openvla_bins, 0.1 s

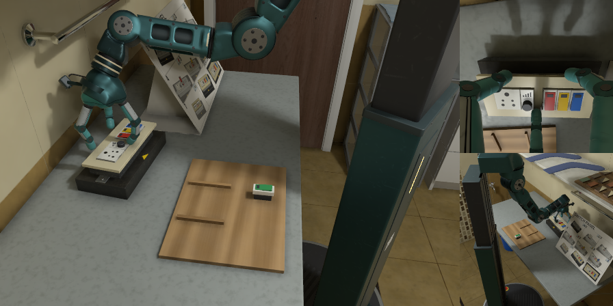R -275 -41 876, -4 82 57, 69 -39 61, 85, tips 0 -49 153, 48 28 153, -40 23 152. Base. Camera 572, 2 -81 -59

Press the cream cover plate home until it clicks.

128 128 128 129 128 128 150 128 128 128 124 126 128 128 128 128 128 128 128
